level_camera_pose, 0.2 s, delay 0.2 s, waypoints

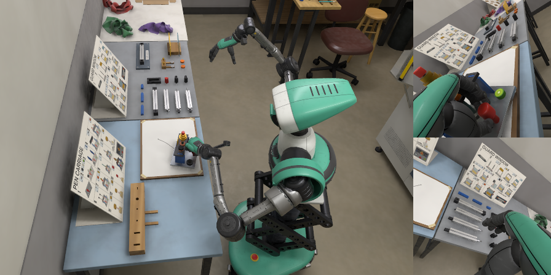R 142 957 1423, 0 100 -1, -99 0 12, 96, tips 15 -12 123, 21 106 124, 4 106 125, -13 107 122, -28 104 102. L 16 1237 1056, -17 95 26, 54 31 -78, 19, tips 15 -28 124, 24 -64 126, 6 -61 125, -10 -41 58, -21 -40 52. Base. Camera 1286, 5 73 68, 100 -6 0
R536739606500600499401500512096t500500500i500500500m500500500r500500500l500500500 L504809514483595526554531422019t500500500i500500500m500500500r500500500l500500500 B500500500

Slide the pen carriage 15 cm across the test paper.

R535739606500600500401500512096 L501809515483595526554531422003t502483496i498509497m500504498r500499499l500499499
